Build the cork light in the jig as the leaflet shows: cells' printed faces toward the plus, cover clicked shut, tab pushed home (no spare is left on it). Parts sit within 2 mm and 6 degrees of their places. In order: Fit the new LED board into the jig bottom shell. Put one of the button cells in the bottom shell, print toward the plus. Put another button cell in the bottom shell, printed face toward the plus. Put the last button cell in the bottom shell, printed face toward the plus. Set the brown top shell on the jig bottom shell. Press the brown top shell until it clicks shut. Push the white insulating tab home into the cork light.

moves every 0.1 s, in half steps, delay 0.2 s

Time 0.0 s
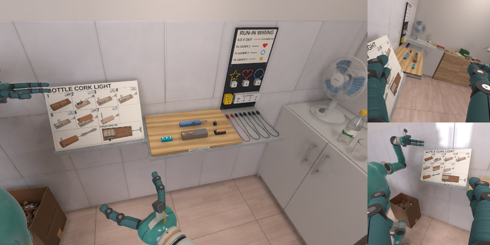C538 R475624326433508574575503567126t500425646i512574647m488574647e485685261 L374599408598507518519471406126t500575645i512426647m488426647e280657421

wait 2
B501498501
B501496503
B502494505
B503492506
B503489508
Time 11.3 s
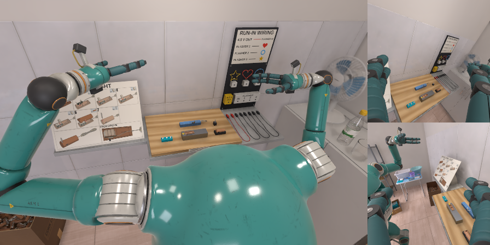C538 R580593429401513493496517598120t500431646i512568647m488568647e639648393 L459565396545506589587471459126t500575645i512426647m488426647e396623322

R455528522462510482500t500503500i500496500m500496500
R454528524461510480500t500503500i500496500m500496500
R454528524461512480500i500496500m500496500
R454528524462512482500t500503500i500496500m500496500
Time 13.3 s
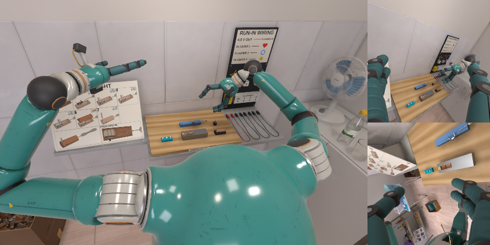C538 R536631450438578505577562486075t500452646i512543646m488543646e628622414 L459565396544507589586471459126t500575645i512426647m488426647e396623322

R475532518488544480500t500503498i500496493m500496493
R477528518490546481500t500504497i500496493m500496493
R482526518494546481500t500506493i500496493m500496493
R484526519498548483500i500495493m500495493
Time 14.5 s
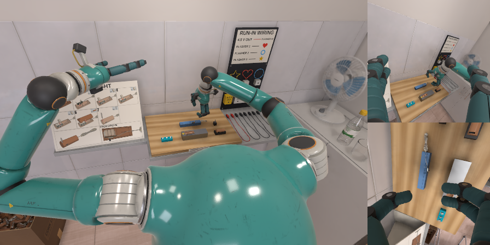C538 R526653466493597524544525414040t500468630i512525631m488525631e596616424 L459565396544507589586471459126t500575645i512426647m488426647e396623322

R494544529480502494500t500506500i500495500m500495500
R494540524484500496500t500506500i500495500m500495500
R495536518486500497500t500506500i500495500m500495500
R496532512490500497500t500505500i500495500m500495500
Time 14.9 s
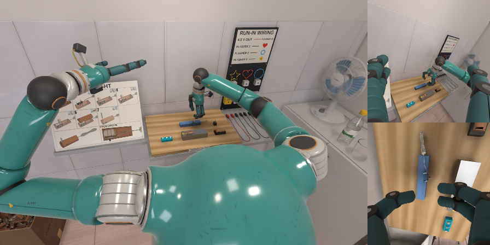C538 R524663472498599510542510410029t500473630i512519631m488519631e586617425 L459565396544507589587471459126t500575645i512426647m488426647e396623322

R496530507492500498500t500504500i500495500m500495500
R497530505492500498500t500504500i500495500m500495500
R498524504492500498500t500505500i500495500m500495500
R499518502t500505500
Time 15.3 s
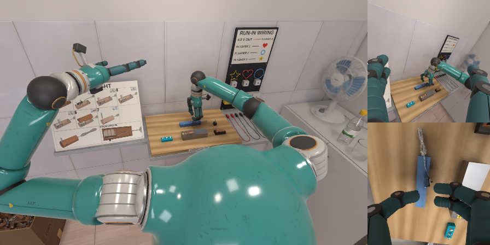C538 R523669473500600502542502409018t500479630i512514631m488514631e580618424 L459565396545507589586471459126t500575645i512426647m488426647e396623322

R500510500498500499500t500505500
Rt500505499
Rt500505499
R500500500t500501499i500499500m500499500
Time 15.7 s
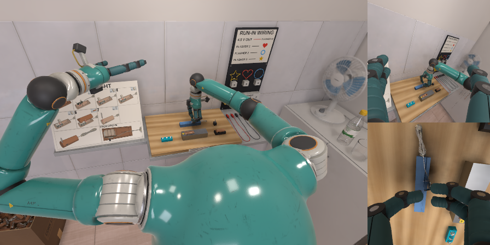C538 R523672473501600500542499409008t500485630i512510631m488510631e578618424 L459565396545507589586471459126t500575645i512426647m488426647e396623322

R502502501502498501500t500503500
R503506499511496506500t500502499i500498499m500498499
R505512498521496511500t500502500i500501500m500501500
R509514496527496514500i500501500m500501500e571538494
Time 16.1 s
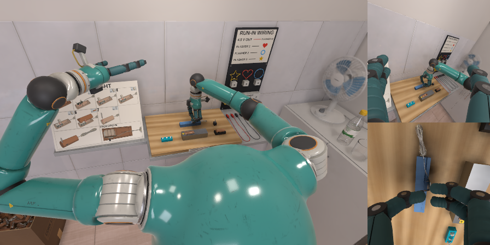C538 R523672473499600503543503410004t500488629i512509630m488509630e581619424 L459565396545507589586471459126t500575645i512426647m488426647e396623322

R507512495525494513500
R502508496516496508500
hold
hold
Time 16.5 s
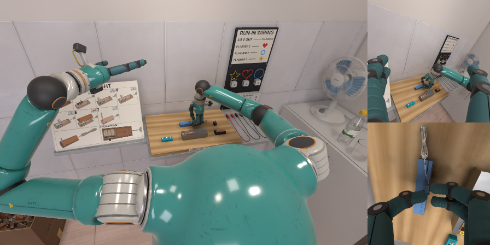C538 R525675473491598519545521413004t500489629i512510630m488510630e593626422 L459565396545507589586471459126t500575645i512426647m488426647e396623322

hold
R501508503496502507500
R499514502493502514500t500504500i500496500m500496500
R501512503494502511500t500505500i500495500m500495500
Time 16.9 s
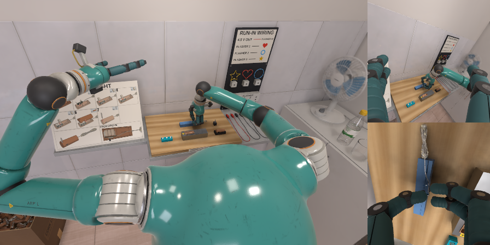C538 R524676473489598519544522413004t500489629i512510630m488510630e593626422 L459565396545507589586471459126t500575645i512426647m488426647e396623322

hold
Rt500499500i500499500m500499500
Rt500502499i500498499m500498499
Rt500503498i500497498m500497498
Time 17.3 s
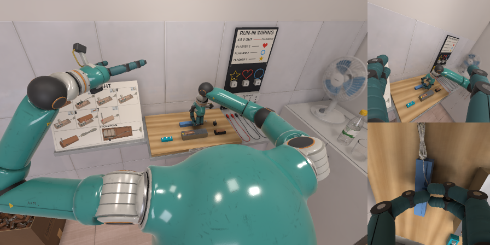C538 R524677473484597516542522412000t500493629i512506630m488506630e595628422 L459565396545507589586471459126t500575645i512426647m488426647e396623322

hold
hold
R500490500
R499480497498500499500
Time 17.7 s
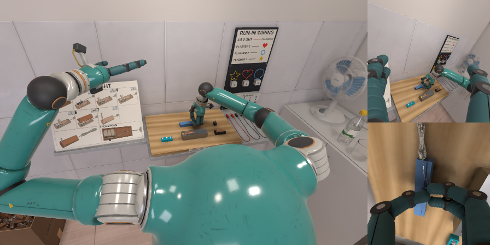C538 R524677473484597516542522412000t500493629i512506630m488506630e595628422 L459565396545507589586471459126t500575645i512426647m488426647e396623322

R499468497496504495500
R497460492491510491500
R495444479486518484500
R493438461482522482500
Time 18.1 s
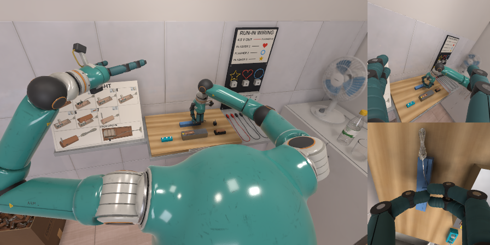C538 R524671472488598514540517410000t500493629i512506630m488506630e592624423 L459565396545507589586471459126t500575645i512426647m488426647e396623322

R489456438487518486500
R488488419492512494500e508494502
R487510417495508497500e517498502
R481520423495506497500e511494501
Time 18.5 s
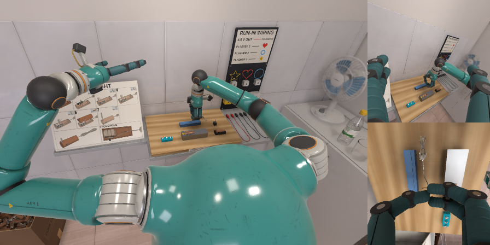C538 R522662460499600506529506404000t500493629i512506630m488506630e588619424 L459566396545507589586471459126t500575645i512426647m488426647e396623322

R471532447492502498500e487504500
R466540471490500497500
R475540487492500498500
R488530496
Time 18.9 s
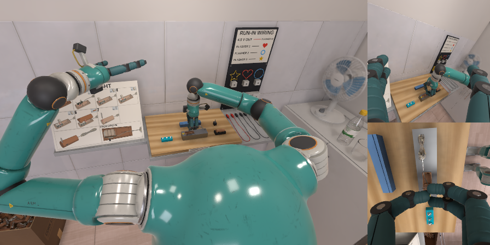C538 R517669448501600501526501404000t500493629i512506630m488506630e587620424 L459565396545507589586471459126t500575645i512426647m488426647e396623322

R498516499
R500506500
hold
hold
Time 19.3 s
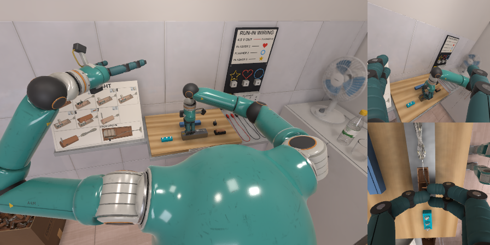C538 R515673447501600499526499404000t500493629i512506630m488506630e585621424 L459565396545507589586471459126t500575645i512426647m488426647e396623322

R499502502
hold
R499504502
R499504502
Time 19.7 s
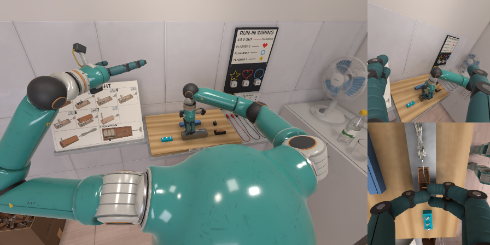C538 R515673447501600499527499404000t500493629i512506630m488506630e585622424 L459565396545507589586471459126t500575645i512426647m488426647e396623322

hold
hold
R500502500502500501500
R500504500
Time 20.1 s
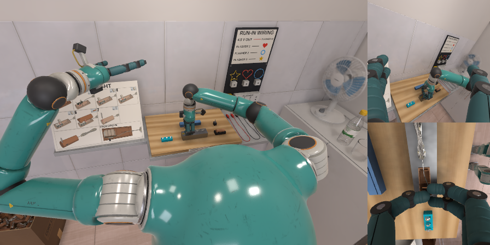C538 R515673448501600499527499404000t500493629i512506630m488506630e585622423 L459565396545507589586471459126t500575645i512426647m488426647e396623322

R502506501
R502506501
R500506500
R500506500
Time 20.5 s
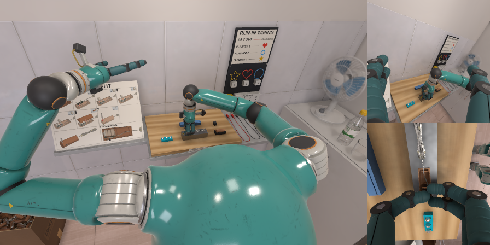C538 R515675448501600500527500404000t500493629i512506630m488506630e585622423 L459565396545507589586471459126t500575645i512426647m488426647e396623322

R500508500
R500510500
R500512500
R500514500
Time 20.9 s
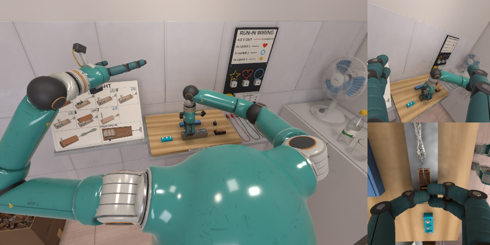C538 R515675448500600500527500404000t500493629i512506630m488506630e585623423 L459565396545507589586471459126t500575645i512426647m488426647e396623322

hold
hold
R503506499
R503502499
R500500500
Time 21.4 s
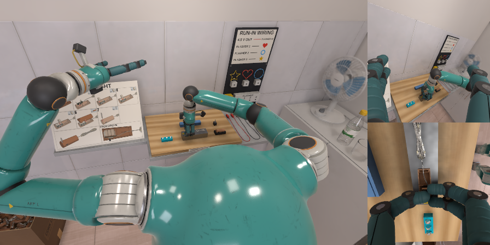C538 R515676448500600501527500404000t500493628i512506629m488506630e585623423 L459565396545507589586471459126t500575645i512426647m488426647e396623322

hold
hold
hold
hold
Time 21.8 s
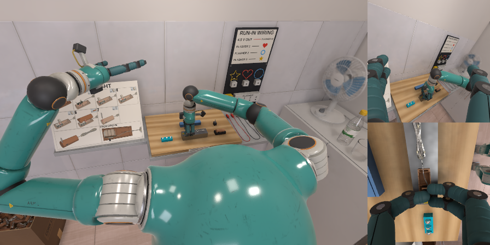C538 R515675448501600500527500404000t500493629i512506630m488506630e585623423 L459565396545507589586471459126t500575645i512426647m488426647e396623322

R500500500
R500498500
hold
R500498500
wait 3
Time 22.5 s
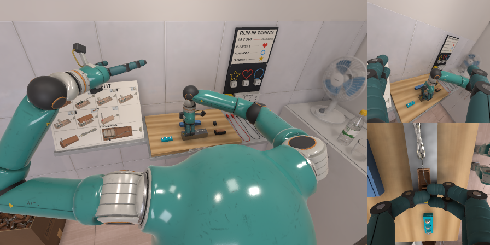C538 R515675448501600500527500404000t500493629i512506630m488506630e585623423 L459565396545507589586471459126t500575645i512426647m488426647e396623322

hold
R502498501
hold
R500496500
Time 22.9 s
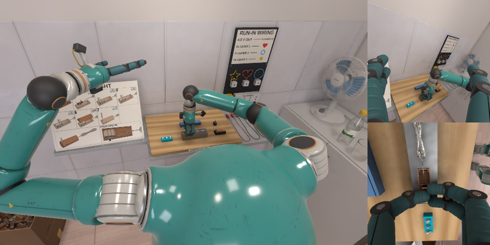C538 R515675448501600500527500404000t500493629i512506630m488506630e585623423 L459565396545507589586471459126t500575645i512426647m488426647e396623322

hold
hold
Ri500498500
hold
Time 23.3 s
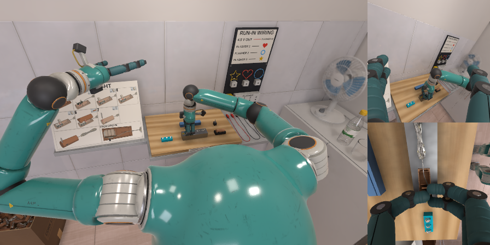C538 R515674448501600500527500404000t500493629i512506630m488505630e585622423 L459565396545507589586471459126t500575645i512426647m488426647e396623322

hold
hold
hold
hold
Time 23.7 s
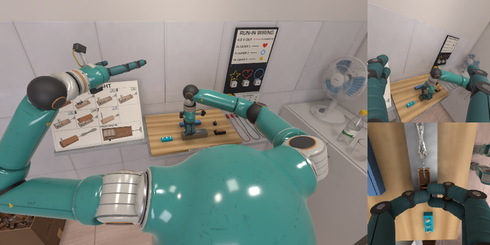C538 R515674448501600500527500404000t500493629i512506631m488505630e585622423 L459565396545507589586471459126t500575645i512426647m488426647e396623322

R500498500
R500496500
R500494500
R501494498
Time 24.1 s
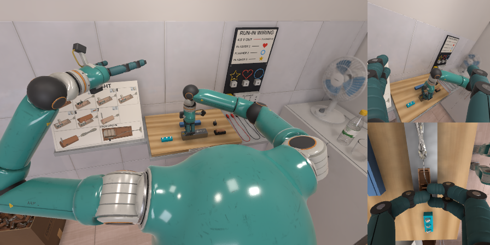C538 R515674448501600500527500404000t500493629i512506631m488505630e585622423 L459565396545507589586471459126t500575645i512426647m488426647e396623322

R501494498
R500494500
Rt500504498i500497498m500498500
hold
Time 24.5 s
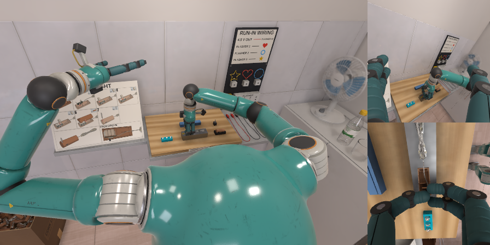C538 R515673447501600500527500404000t500493629i512506631m488505630e585621424 L459565396545507589586471459126t500575645i512426647m488426647e396623322

hold
hold
hold
R498504499501498498500
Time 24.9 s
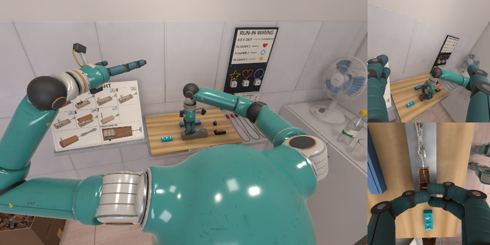C538 R515673447501600500527500404000t500493629i512506631m488506631e585621424 L459565396545507589586471459126t500575645i512426647m488426647e396623322

R498506499
R498506499
R500506500
R500506500
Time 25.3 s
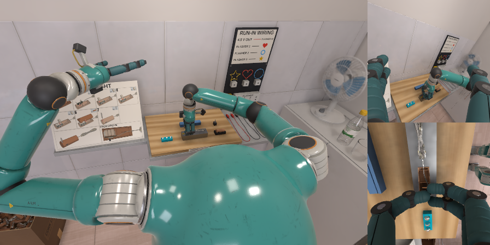C538 R515673447501600501527500404000t500493629i512506631m488506631e585622424 L459565396545507589586471459126t500575645i512426647m488426647e396623322

R500504500
hold
hold
R502504501498498499500
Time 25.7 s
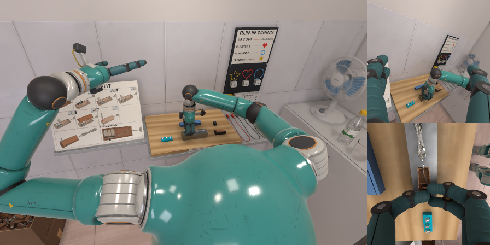C538 R515674447501600501527500404000t500493629i512506631m488506631e585622423 L459565396545507589586471459126t500575645i512426647m488426647e396623322

R502506501497498501500
R502508501
R502510501
R502512501
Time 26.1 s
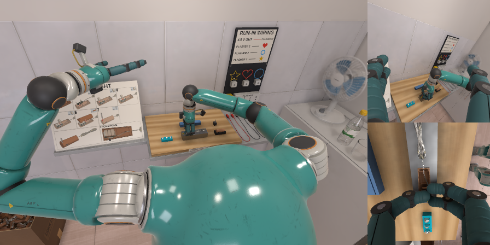C538 R515675447501600500528499404000t500493629i512506631m488506631e585622423 L459565396545507589586471459126t500575645i512426647m488426647e396623322

R502516501
R503518499
R503520499
hold
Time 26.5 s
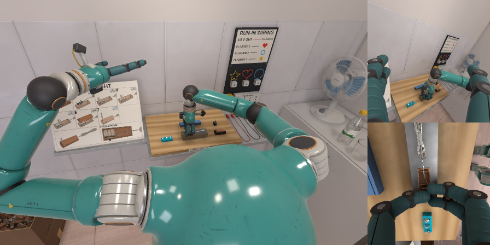C538 R515675447500600500528500404000t500493628i512506630m488506631e585623423 L459565395545507589586471459126t500575645i512426647m488426647e396623322

hold
R502512501
R502506501
R503498499
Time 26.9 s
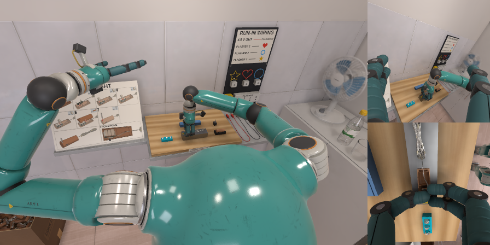C538 R515676447501600500528500404000t500493629i512506629m488506631e585623423 L459566396545507589586471459126t500575645i512426647m488426647e396623322

R503494499t500504498i500498501
R500492500
R500492500
hold
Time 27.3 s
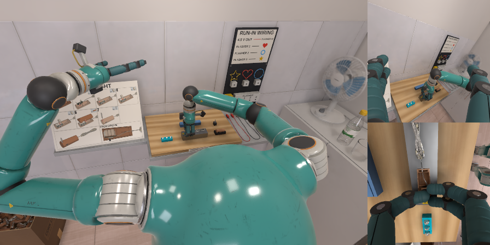C538 R515675447501600499528499404000t500493630i512506630m488506631e585623423 L459565396545507589586471459126t500575645i512426647m488426647e396623322

R500498500t500504497i500497498m500497498
hold
hold
hold
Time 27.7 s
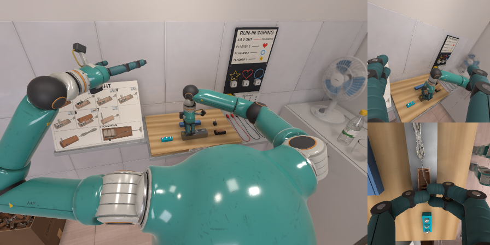C538 R515675447501600499528499404000t500493629i512505631m488506631e585622423 L459565396545507589586471459126t500575645i512426647m488426647e396623322

hold
R500502500
R500504500
hold
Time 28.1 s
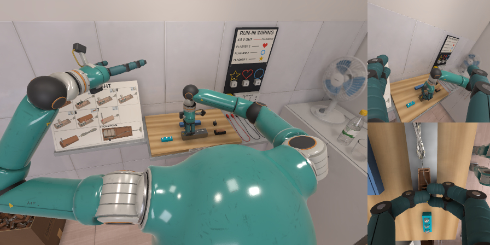C538 R515675447501600499528499404000t500493629i512506631m488506631e585622423 L459565396545507589586471459126t500575645i512426647m488426647e396623322

R499504502t500503498i500498499
Rt500501499i500499499m500499499
R500502500t500499500i500501500m500501500
Rt500498500i500502500m500502500
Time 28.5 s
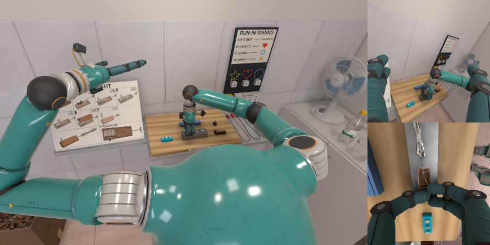C538 R515675448501600499528499404000t500493629i512506631m488506631e585622423 L459565396545507589586471459126t500575645i512426647m488426647e396623322

Rt500496500i500504500m500504500
Rt500497500i500504500m500504500
hold
hold
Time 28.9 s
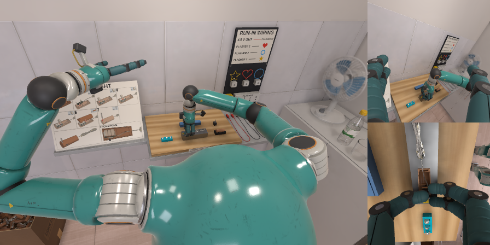C538 R515675447501600499528499404002t500490629i512509631m488509631e585622423 L459565396545507589586471459126t500575645i512426647m488426647e396623322

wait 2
R500492500500498500500
R498482499500494500500
R490476497500480500500
R482478495500464500500
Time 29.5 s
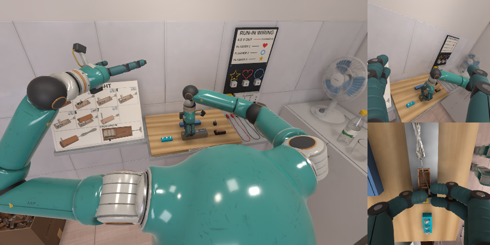C538 R515674447501600499529499404004t500489629i512510631m488510631e585622424 L459565396545507589586471459126t500575645i512426647m488426647e396623322

R471484492500440500500
R461492489502420501500
R456498489502410501500
R456500489500406500500
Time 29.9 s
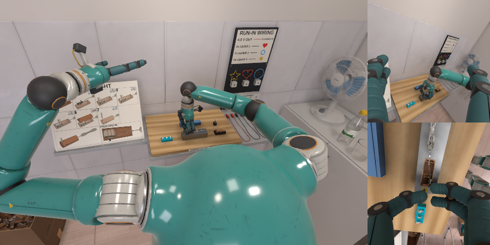C538 R510670446501600500560499420004t500489629i512510631m488510631e580618424 L459565396545507589586471459126t500575645i512426647m488426647e396623322

R458500490501404503500
R463502490500406504500
R468502492500418504500
R472506492500434504500
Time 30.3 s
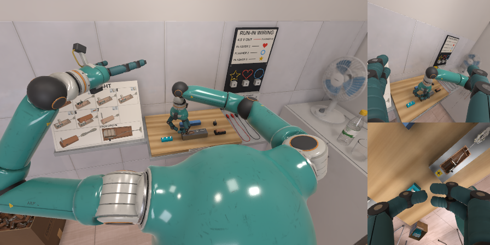C538 R501670444499600500597501477004t500489629i512510631m488510631e572616423 L459565396545507589586471459126t500575645i512426647m488426647e396623322

R479514496500456504500
R484522496500472504500
R488526496500484504500
R492524498500490504500
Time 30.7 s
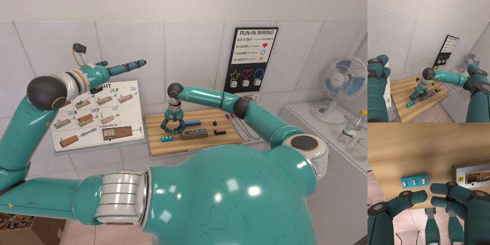C538 R496672443497600499598504520004t500489629i512510631m488510631e569616422 L459565396545507589586471459126t500575645i512426647m488426647e396623322

R496514500
hold
hold
R500508500
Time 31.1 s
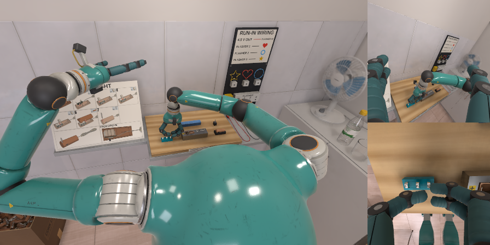C538 R494676442494600498596506526004t500489629i512510631m488510631e569618422 L459565396545507589586471459126t500575645i512426647m488426647e396623322

R500516500
R500520500502500501500
R500518500
hold
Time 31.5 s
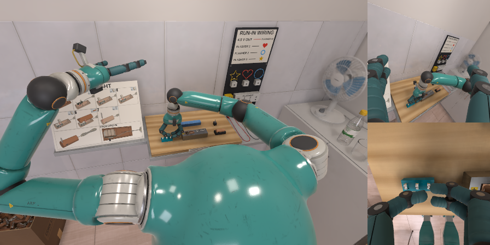C538 R494678442494600499596506526004t500489629i512510631m488510631e569620421 L459565396545507589586471459126t500575645i512426647m488426647e396623322

R500502500
Rt500504500i500496500m500495500
Rt500505500i500495500
Ri500495500m500495500
